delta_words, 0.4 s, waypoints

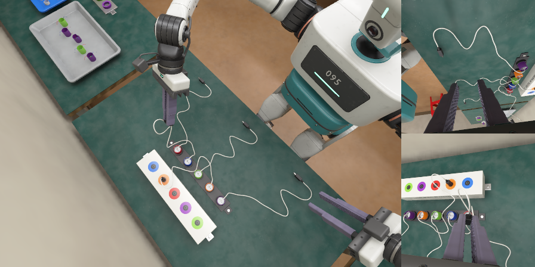R -106 597 252, -13 87 -48, -54 34 77, 11. L 325 625 8, -46 71 54, -77 0 -64, 36. Base. Camera 1562, -1 95 33, 100 1 0

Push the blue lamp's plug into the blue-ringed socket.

R left 54 down 7 near 78 tipnear 3 ccw 16 tipleft 19 close 11 L right 0 tipaway 0 B500500500
